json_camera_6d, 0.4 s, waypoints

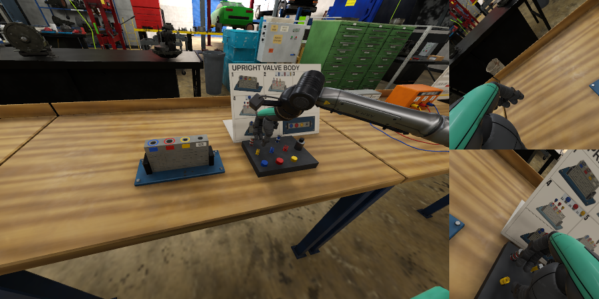R 122 -34 518, -4 77 63, -24 -62 74, 22, tips 15 28 124, 24 65 125, 6 65 125, -10 40 66, -21 39 60. L -397 -84 203, -5 77 64, 25 63 -74, 96, tips 15 12 123, 21 -106 124, 4 -106 125, -13 -107 122, -28 -104 102. Base. Head -15 28. Camera 384, 5 -77 -64
{"right": {"position": [0.122, -0.034, 0.518], "rotation": [-0.970, 0.121, -0.211, -0.239, -0.623, 0.744], "gripper": 0.022, "thumb": [0.015, 0.028, 0.124], "index": [0.024, 0.065, 0.125], "middle": [0.006, 0.065, 0.125], "ring": [-0.010, 0.040, 0.066], "little": [-0.021, 0.039, 0.060]}, "left": {"position": [-0.397, -0.084, 0.203], "rotation": [0.966, -0.122, 0.229, 0.254, 0.625, -0.738], "gripper": 0.096, "thumb": [0.015, 0.012, 0.123], "index": [0.021, -0.106, 0.124], "middle": [0.004, -0.106, 0.125], "ring": [-0.013, -0.107, 0.122], "little": [-0.028, -0.104, 0.102]}, "base": [0.000, 0.000, 0.000], "head": [-0.262, 0.489]}

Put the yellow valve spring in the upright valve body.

{"right": {"position": [0.118, 0.002, 0.543], "rotation": [-0.970, 0.121, -0.211, -0.239, -0.624, 0.744], "gripper": 0.022, "thumb": [0.015, 0.028, 0.124], "index": [0.024, 0.065, 0.125], "middle": [0.006, 0.065, 0.126], "ring": [-0.010, 0.040, 0.067], "little": [-0.021, 0.039, 0.059]}, "left": {"position": [-0.397, -0.084, 0.203], "rotation": [0.966, -0.122, 0.229, 0.254, 0.625, -0.738], "gripper": 0.096, "thumb": [0.015, 0.012, 0.123], "index": [0.021, -0.106, 0.124], "middle": [0.004, -0.106, 0.125], "ring": [-0.013, -0.107, 0.122], "little": [-0.028, -0.104, 0.102]}, "base": [0.000, 0.000, 0.000], "head": [-0.262, 0.489]}
